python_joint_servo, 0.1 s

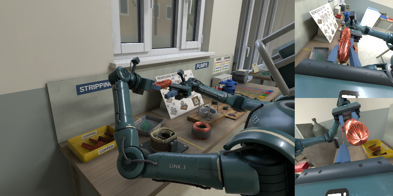R joints 73 32 -58 89 -43 50 -55, 499 30 259, -4 100 -8, 100 4 0, 0. L joints 75 30 -32 79 112 -84 143, 529 86 306, 5 -93 -37, -100 -5 0, 34. Torso joints 259. Base. Camera -12 642 521, 69 -65 -32, -69 -73 0
right.servo_j([1.277, 0.557, -1.004, 1.554, -0.756, 0.865, -0.964])
right.gripper.move(0.000)
left.servo_j([1.314, 0.530, -0.566, 1.386, 1.959, -1.460, 2.489])
left.gripper.move(0.034)
torso.move(0.259)
base.move(0.000, 0.000, 0.000)

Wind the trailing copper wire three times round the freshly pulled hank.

right.servo_j([1.279, 0.540, -1.009, 1.523, -0.779, 0.834, -0.969])
left.servo_j([1.295, 0.538, -0.552, 1.416, 2.000, -1.493, 2.474])
left.gripper.move(0.000)
